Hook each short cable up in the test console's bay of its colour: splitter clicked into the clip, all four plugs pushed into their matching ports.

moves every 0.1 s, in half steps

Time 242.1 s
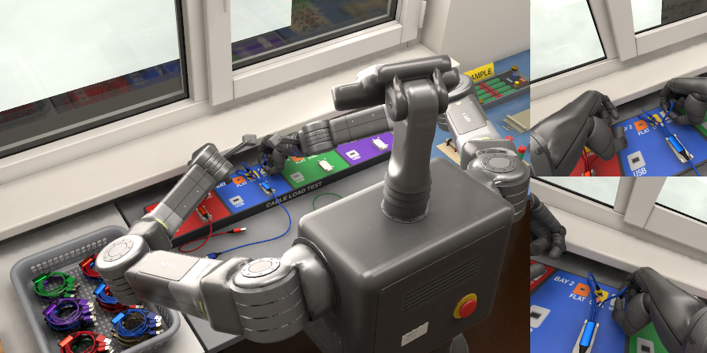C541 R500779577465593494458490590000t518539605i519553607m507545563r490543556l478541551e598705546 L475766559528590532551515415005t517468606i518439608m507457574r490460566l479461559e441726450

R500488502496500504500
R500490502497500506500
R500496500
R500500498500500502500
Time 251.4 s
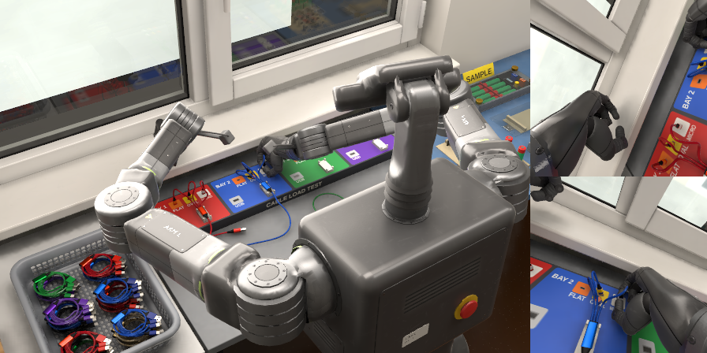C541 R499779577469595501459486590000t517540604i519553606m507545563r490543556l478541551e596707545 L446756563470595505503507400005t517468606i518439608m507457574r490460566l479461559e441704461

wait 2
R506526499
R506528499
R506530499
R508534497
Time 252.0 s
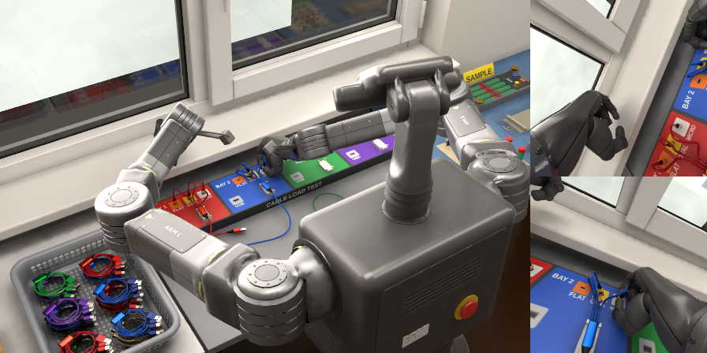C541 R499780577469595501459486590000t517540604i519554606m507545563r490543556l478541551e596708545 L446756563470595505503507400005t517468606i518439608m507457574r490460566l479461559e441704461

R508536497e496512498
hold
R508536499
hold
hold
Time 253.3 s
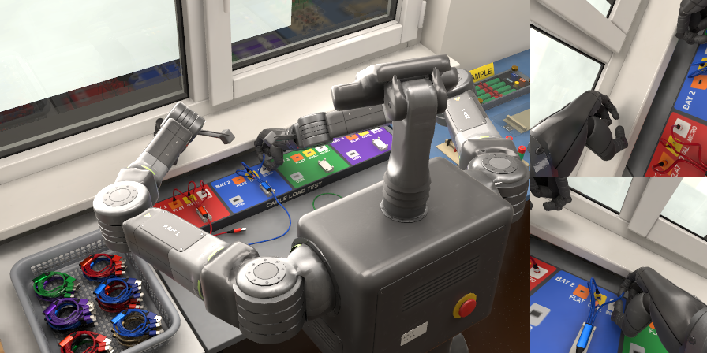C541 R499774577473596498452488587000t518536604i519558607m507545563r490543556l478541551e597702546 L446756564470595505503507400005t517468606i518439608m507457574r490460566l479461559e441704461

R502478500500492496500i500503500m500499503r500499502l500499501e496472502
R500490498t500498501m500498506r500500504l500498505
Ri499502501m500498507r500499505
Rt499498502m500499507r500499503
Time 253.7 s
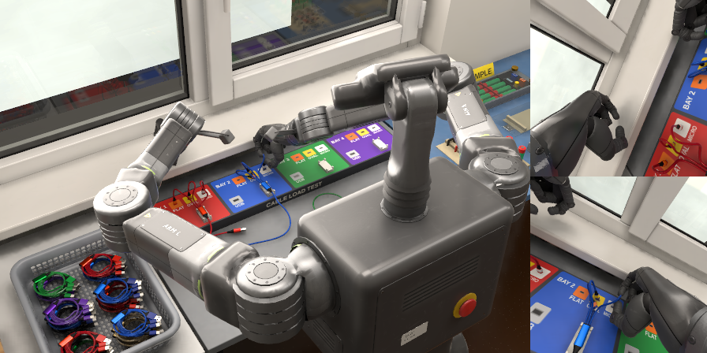C541 R499772577474597497450489586003t518534605i518561607m507543569r490542561l478539555e597698546 L446756564470595505503507400005t517468606i518439608m507457574r490460566l479461559e441704461

Rt500499501m500500505r501497504l501500502
Rt500504501i501496501m500501504r500498505l501500504
R500500498
R498502498i501495500
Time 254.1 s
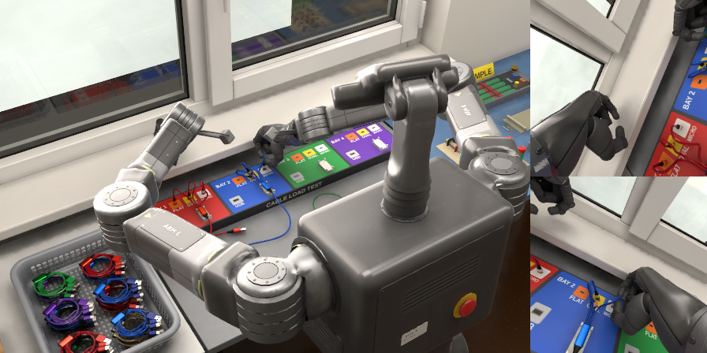C541 R499772577474597497450489586000t518537606i519558608m507544574r490540566l479539559e597698546 L446756564470595505503507400005t517468606i518439608m507457574r490460566l479461559e441704461

R498502500i500495500
R500502498i500495500
R500502498t500501500i500495500
R502506496t500502500i501495499
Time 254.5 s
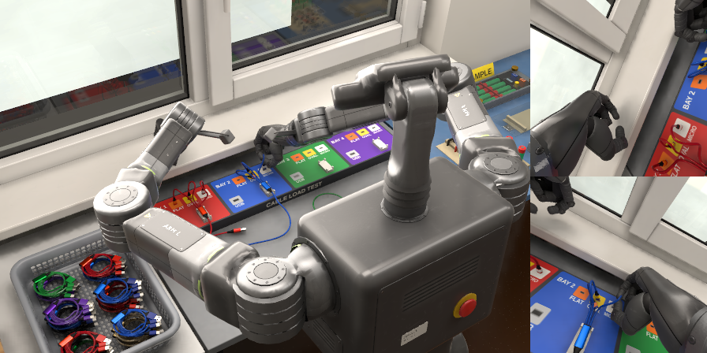C541 R499772578474597497450489586000t518538606i519553608m507544574r490540566l479539559e596698546 L446756563470595505503507400005t517468606i518439608m507457574r490460566l479461559e441704461

R504508498t500504500i501495499
R506512495t499504500i500499500
R506518495t500505497i501494497m500500499r500500499l500500499
R506524495t501510494i502489493m500500497r500500497l500500497
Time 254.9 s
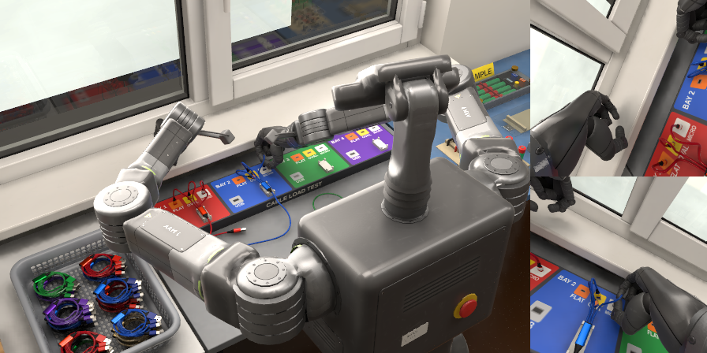C541 R499774577474596497450489586000t518539606i519553608m507544574r490540565l478539559e597699546 L446756563470595505503507400005t517468606i518439608m507457574r490460566l479461559e441704461

R504526496t501515490i503484489l501500497
R506528495t501515492i503485491m500500497r500500497
R510528497t501514493m500500497r500500497l501501498
R510530499m500500497l501501498
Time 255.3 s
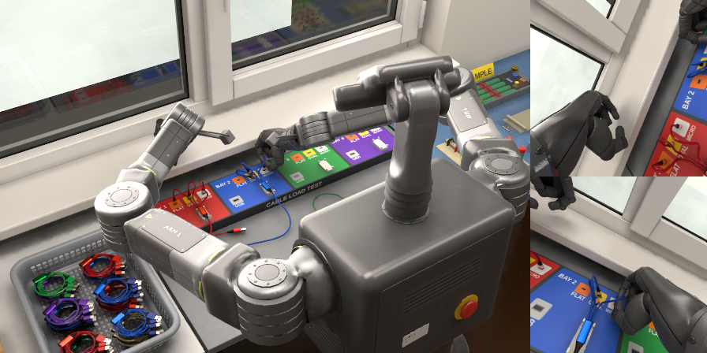C541 R500775577473596498450488586000t519539604i519552605m507544570r490540562l479540555e597701546 L446756563470595505503507400005t517468606i518439608m507457574r490460566l479461559e441704461

Ri503486493m500500497r500500497l500500498
R506528499m500500497r500501497l500500498
Rm500500497l500500498
Rm500500497r500501497l500501498
Rm500500497r500501498l500501498
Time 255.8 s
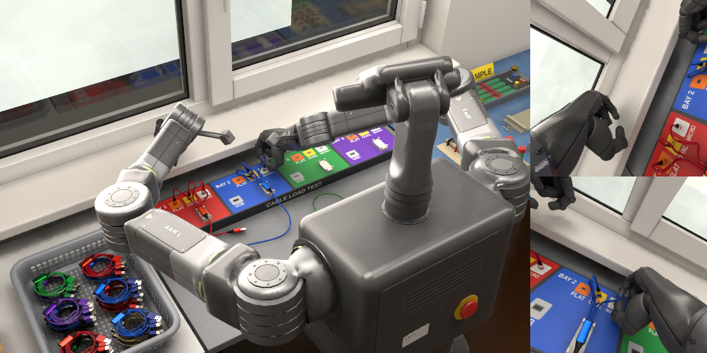C541 R500775577473596497450488586000t519539603i519552605m507544566r490541558l478540553e597701546 L446756563470595505503507400005t517468606i518439608m507457574r490460566l479461559e441704461

Rm500500497
R506526497r500501499
R504518498t500509497i501491497m500500502r500500501l500500501 L496498498
R502508500t500501501i500501501m499499507r500499506l501498505 L494498497
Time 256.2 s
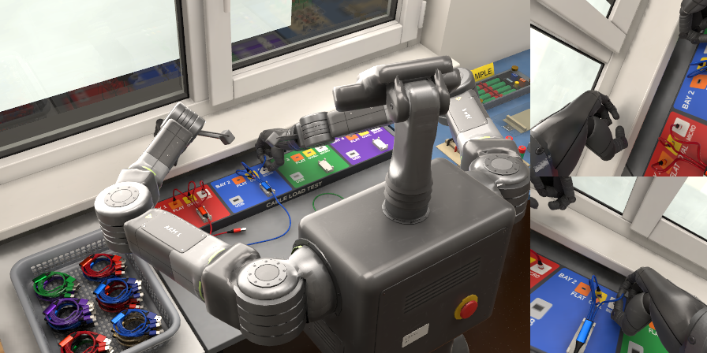C541 R500775577473596497450488586000t519539604i520552605m507544563r490542557l478541551e597701546 L445756563470595505503507400005t517468606i518439608m507457574r490460566l479461559e441704461

R500502500t499495502i498508502m499500506r500499505 L491498495
R502496498t498494502i496509502m500499508l501499506 L491496495
R514490503t498493503i497509502m500500506r500500502l500500504 L491494493
R527478512502496498500t499496502i499504501m500499503r500500502e518476502 L493494491
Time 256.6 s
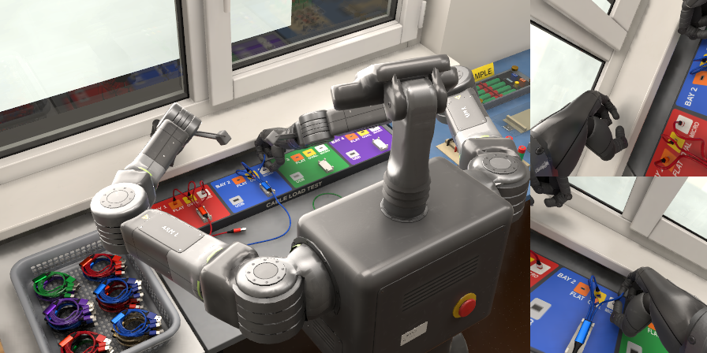C541 R500774577474597497450489586002t518535605i518559607m506543572r490541562l479539557e598700546 L444756563470595505503506400005t517468606i518439608m507457574r490460566l479461559e440704459

R530456515503486488500t500499501i500500501m500501501r500500502 L493496491
R521440512506474473500i500499500r500500502 L493496493
R500440504511462463500r500500502
R481454494516456456500m500500501r500500502
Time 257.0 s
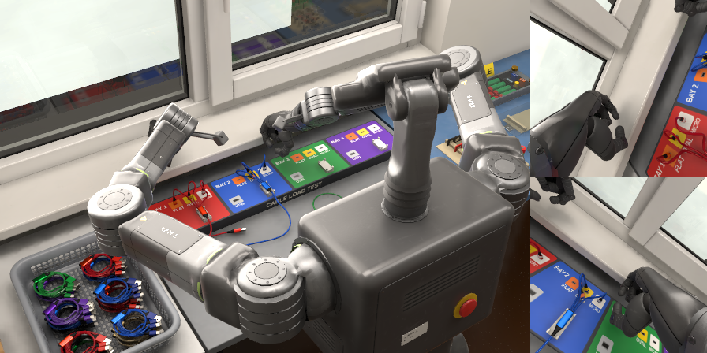C541 R505766580487599497438494578005t517533607i518561608m506544574r490540565l478539559e597687547 L442756562470595505503507400005t517468606i518439608m507457574r490460566l479461559e439704458

R464470483520454454500
R456482476522454456500
R451490474522452456500e408476481
R455500474522454458500
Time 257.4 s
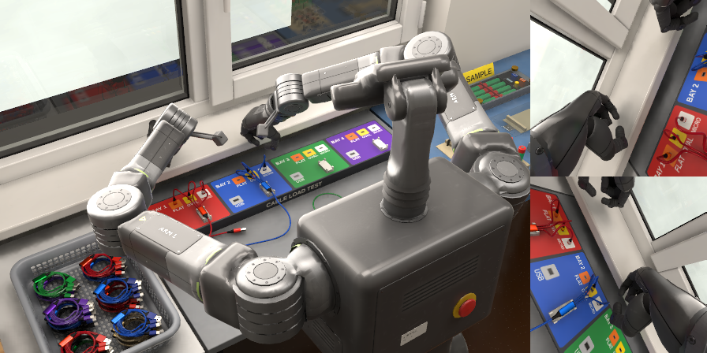C541 R498760577521597514414511551005t517533607i518561608m506543574r490540566l479539559e580679544 L442756562470595505503506400005t517468606i518439608m507457574r490460566l479461559e439704458

R462518479519464468500
R472538483514476481500
R485546489
R491544491502496498500
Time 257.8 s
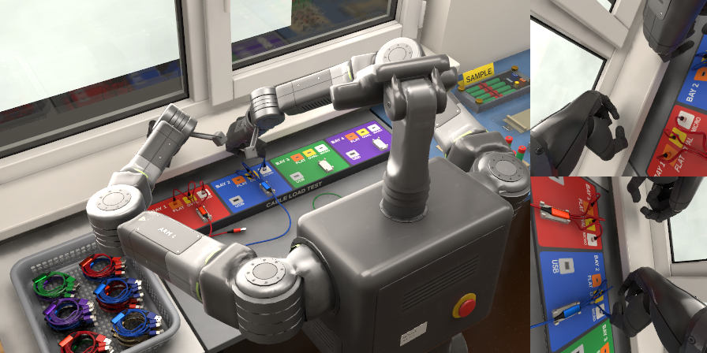C541 R492766574532590529409521536005t517533607i518561608m506543574r490540566l479539559e568682541 L442756561470595505503507400005t517468606i518439608m507457574r490460566l479461559e439704458

R495538492
R495532490e492534499
R493524491e498536500
R493518493e496526498
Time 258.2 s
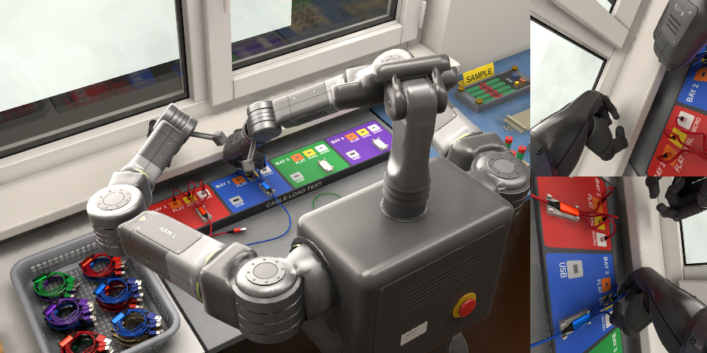C541 R490774573532590529409522535005t517533607i518561608m506543574r490540566l479539559e566689541 L442756561470595505503507400005t517468606i518439608m507457574r490460566l479461559e439704458

R497508494e496512498
Re496502498
hold
hold
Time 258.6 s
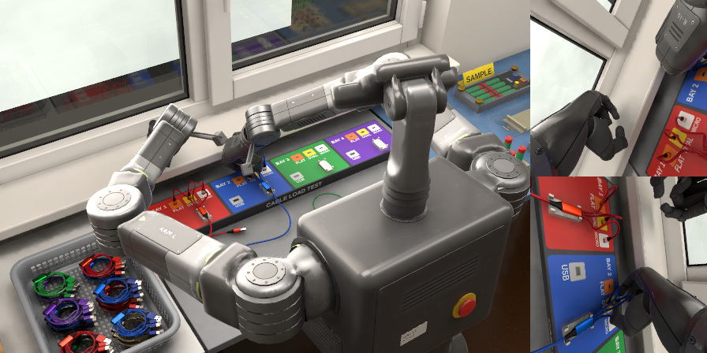C541 R490775572532590529409521535005t517533607i518561608m506543574r490540566l479539559e566690541 L442756561470595505503507400005t517468606i518439608m507457574r490460566l479461559e439704458

R504498498t500502500i500497500
Rt500505500i501495500
Ri501495500
Ri501495500
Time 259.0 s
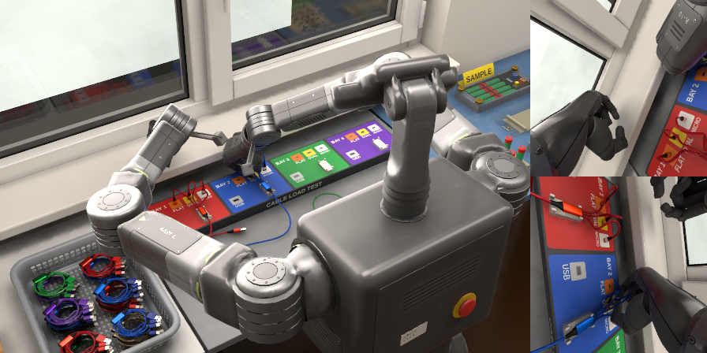C541 R490775572532590529409521535000t517537607i519557608m506543574r490540566l479539559e566689541 L442756561470595505503507400005t517468606i518439608m507457574r490460566l479461559e439704458

Rt500499500
Rt500499498i500497498m500500499
Rt501503497i501495497m500500497r500500497l500500498
Rt501505497i501494497l501500497
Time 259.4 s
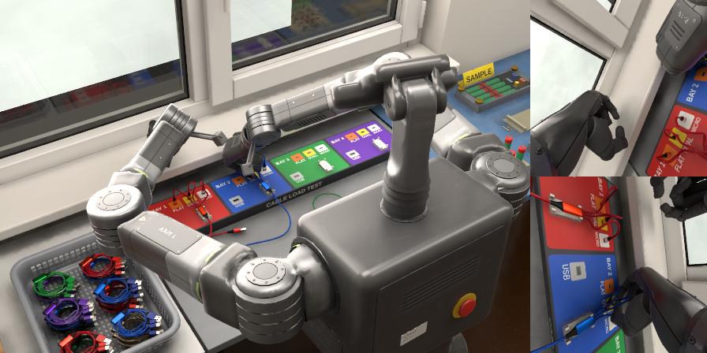C541 R490775572532590529409521535000t517535606i519555608m506543573r490540565l479539559e566689541 L442756561470595505503507400005t517468606i518439608m507457574r490460566l479461559e439704458

Rt501504498i501496498m500500497r500500497
R504498498t500503499i500497499m500500497r500500497l501501498
Rm500500497r500500497l500500498
Rm500500497l500500498
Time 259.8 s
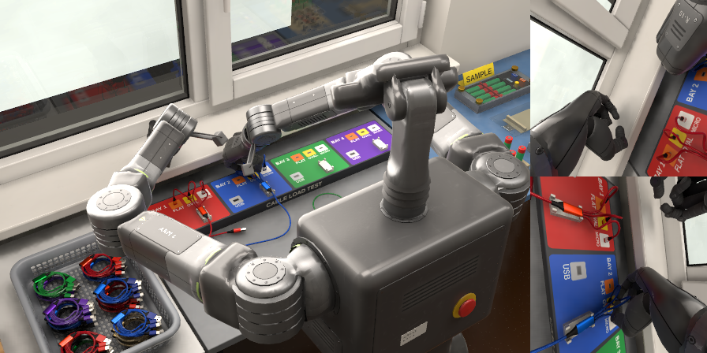C541 R490775572532590529409521535000t517535606i519554608m507544569r490540561l479540556e566689541 L442756561470595505503507400005t517468606i518439608m507457574r490460566l479461559e439704458

R502498500m500500497r500501498l500501498
hold
R502498500500500502500t501504498i501496498
R504498500497500506500t501505498m500501499r499501498l500500499
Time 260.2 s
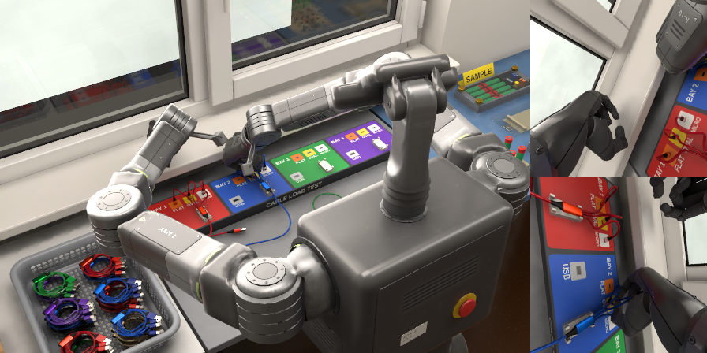C541 R490775572532590529409521535000t517535606i519554608m507544567r490541560l479541554e566689541 L442756561470595505503507400005t517468606i518439608m507457574r490460566l479461559e439704458

R504498500491500513500m500501498
R506498501486500519500l500500498
R508498503484500522500m500500498r500501499
R508498503482500524500t501506498i501494497r500501498l500501499
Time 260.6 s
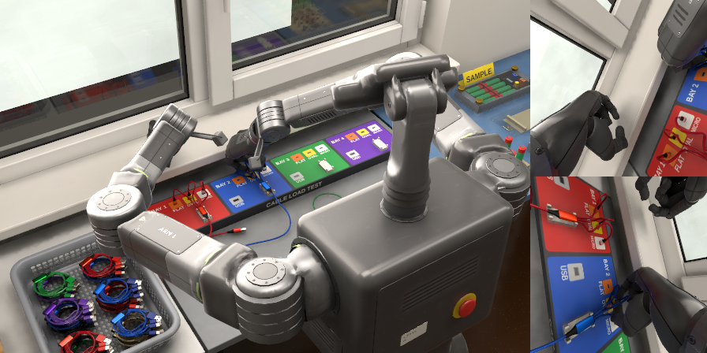C541 R490775572523595522407514534000t517536606i519555608m507545565r490542558l478541552e573691543 L442756561470595505503507400005t517468606i518439608m507457574r490460566l479461559e439704458

R508500503480500526500t501507497i501493496m500500498l500501499
R510500503480500526500t501508496
R510500503482500526500t501509496i501491495e541520508
R508502503484500524500t501510495i502490494
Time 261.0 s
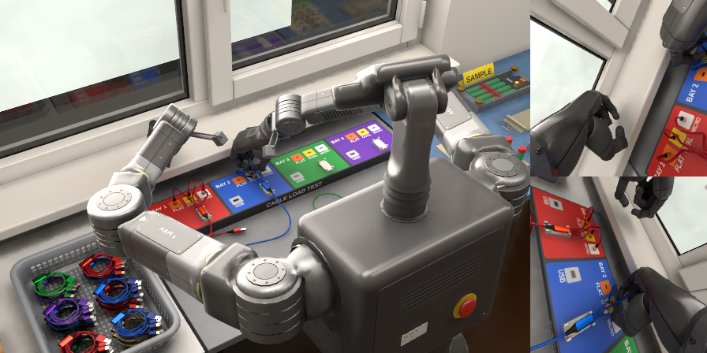C541 R491774573503600508406500533000t517536606i519555608m507545563r490543556l478542551e583695545 L442756561470595505503507400005t517468606i518439608m507457574r490460566l479461559e439704458

R506502503486500519500
hold
hold
R502504498
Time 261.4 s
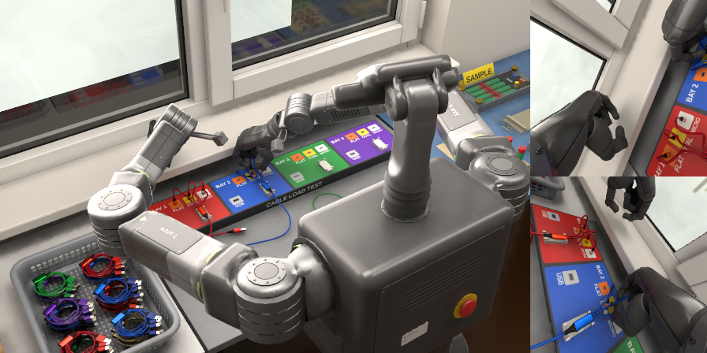C541 R491774573494600502406494533000t516536606i519554608m507545563r490543556l478542551e586697546 L442756561470595505503507400005t517468606i518439608m507457574r490460566l479461559e439704458

hold
hold
R502500496
R502496496500502500500
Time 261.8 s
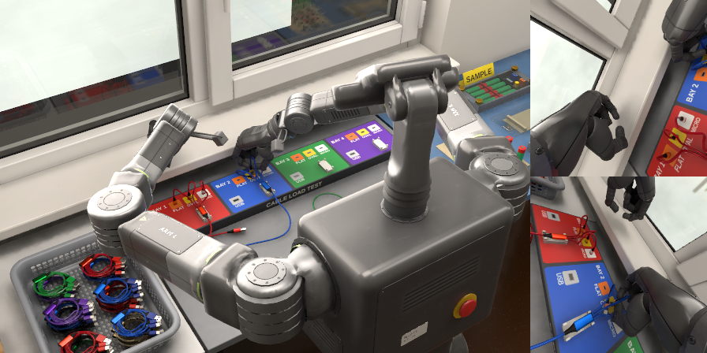C541 R491774573495600502406494533000t516536606i519554608m507545563r490543556l478542551e587697546 L442756561470595505503507400005t517468606i518439608m507457574r490460566l479461559e439704458

R502496496500512502500
R502498498500520504500t502508496i501493496
R502498498500526504500t502505498i501495498m500501500r500501499
R502498498502524504500t502504498i501496498
